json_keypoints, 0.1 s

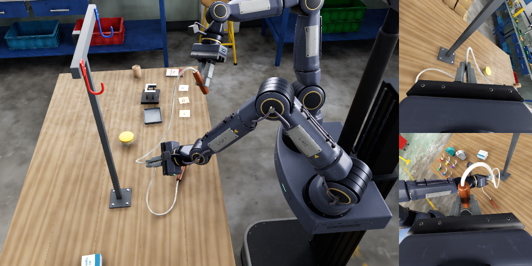R 459 -113 1278, 27 65 -71, 71 -64 -31, 20. L 652 -27 1002, 80 -29 -52, 3 -85 53, 5. Base. Camera 543 823 1953, -6 -72 -69, -100 8 0
{"right": {"points": [426.8, -190.0, 1363.7, 445.1, -99.7, 1284.2, 473.6, -125.4, 1271.8]}, "left": {"points": [555.8, 8.3, 1064.5, 652.5, -37.5, 1008.7, 651.8, -16.7, 995.8]}, "base": [0.0, 0.0, 0.000]}

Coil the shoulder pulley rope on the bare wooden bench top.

{"right": {"points": [415.9, -170.1, 1366.8, 439.7, -85.5, 1284.5, 453.9, -98.1, 1278.1]}, "left": {"points": [534.0, -12.1, 1041.7, 629.6, -56.6, 983.4, 628.3, -40.1, 972.2]}, "base": [0.0, 0.1, 0.000]}
